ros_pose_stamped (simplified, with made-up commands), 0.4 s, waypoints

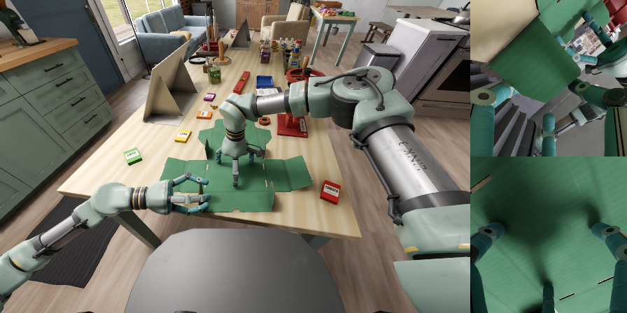R 507 0 798, -6 0 -100, -51 86 3, 126, tips 0 -71 147, 61 35 147, -61 35 147. L 360 89 858, 17 -97 -18, 97 13 19, 60, tips 0 38 147, 32 -20 147, -33 -19 146. Base. Head 0 47. Camera 100 1 1298, 68 0 -73, 0 -100 0
right_pose: {position: {x: 0.5072, y: 0.0000, z: 0.7984}, orientation: {x: 0.266, y: -0.964, z: -0.010, w: 0.027}}
right_gripper: {position: 0.1256}
right_thumb: {thumb_x: 0.0000, thumb_y: -0.0713, thumb_z: 0.1465}
right_index: {index_x: 0.0609, index_y: 0.0354, index_z: 0.1470}
right_middle: {middle_x: -0.0613, middle_y: 0.0351, middle_z: 0.1466}
left_pose: {position: {x: 0.3596, y: 0.0887, z: 0.8583}, orientation: {x: 0.549, y: 0.538, z: -0.363, w: 0.527}}
left_gripper: {position: 0.0595}
left_thumb: {thumb_x: 0.0000, thumb_y: 0.0376, thumb_z: 0.1468}
left_index: {index_x: 0.0324, index_y: -0.0201, index_z: 0.1468}
left_middle: {middle_x: -0.0325, middle_y: -0.0187, middle_z: 0.1462}
base: {forward: 0.0000, left: 0.0000, turn_left: 0.000}
head: {pan: -0.002, tilt: 0.819}

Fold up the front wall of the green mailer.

right_pose: {position: {x: 0.5064, y: -0.0013, z: 0.7867}, orientation: {x: 0.268, y: -0.962, z: -0.014, w: 0.044}}
right_gripper: {position: 0.1267}
right_thumb: {thumb_x: 0.0000, thumb_y: -0.0693, thumb_z: 0.1475}
right_index: {index_x: 0.0612, index_y: 0.0358, index_z: 0.1471}
right_middle: {middle_x: -0.0661, middle_y: 0.0355, middle_z: 0.1466}
left_pose: {position: {x: 0.3881, y: 0.0903, z: 0.8794}, orientation: {x: 0.522, y: 0.557, z: -0.412, w: 0.497}}
left_gripper: {position: 0.0591}
left_thumb: {thumb_x: 0.0000, thumb_y: 0.0374, thumb_z: 0.1461}
left_index: {index_x: 0.0321, index_y: -0.0180, index_z: 0.1469}
left_middle: {middle_x: -0.0329, middle_y: -0.0188, middle_z: 0.1463}
